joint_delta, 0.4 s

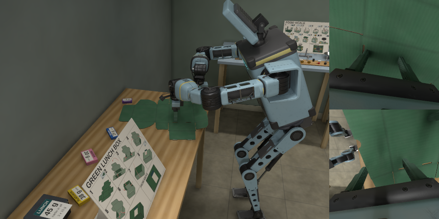R joints 103 26 -86 113 76 -92 -5, 420 -66 59, 4 0 -100, 100 2 4, 90. L joints 106 16 -94 77 82 -82 63, 556 59 15, 2 0 -100, 1 -100 0, 74. Torso joints 414. Base. Camera 550 1523 904, 4 -87 -50, -100 -4 -2

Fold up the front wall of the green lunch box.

R464504473532446519534500 L489498493495498506495501 T499 B500500500
